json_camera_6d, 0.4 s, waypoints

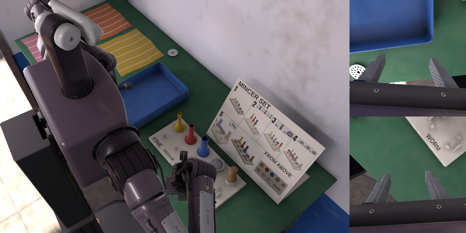R 24 262 1182, 1 42 91, 100 -3 1, 60. L -260 -1 1454, 1 60 80, 42 72 -55, 77. Base. Camera 1267, -1 -60 -80
{"right": {"position": [0.024, 0.262, 1.182], "rotation": [-0.028, -0.906, 0.421, 1.000, -0.028, 0.006], "gripper": 0.060}, "left": {"position": [-0.260, -0.001, 1.454], "rotation": [0.905, -0.344, 0.249, 0.424, 0.720, -0.549], "gripper": 0.077}, "base": [0.000, 0.000, 0.000]}

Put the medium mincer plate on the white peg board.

{"right": {"position": [0.025, 0.262, 1.182], "rotation": [-0.028, -0.907, 0.421, 1.000, -0.028, 0.007], "gripper": 0.060}, "left": {"position": [-0.364, -0.045, 1.499], "rotation": [0.926, -0.307, 0.219, 0.377, 0.738, -0.560], "gripper": 0.078}, "base": [0.000, 0.000, 0.000]}
